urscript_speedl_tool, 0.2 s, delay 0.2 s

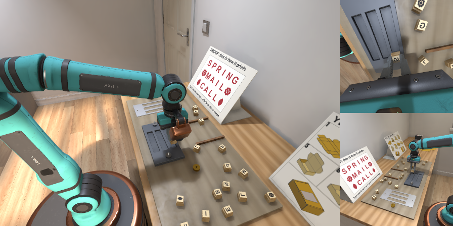R 0 523 557, 0 100 0, 95 0 33, 19. Camera 1419, -1 58 81, 100 2 0

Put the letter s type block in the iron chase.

speedl(in_tool([-0.001, 0.000, 0.036, 0.00, 0.00, 0.00]), a=5)
rq_move(225)
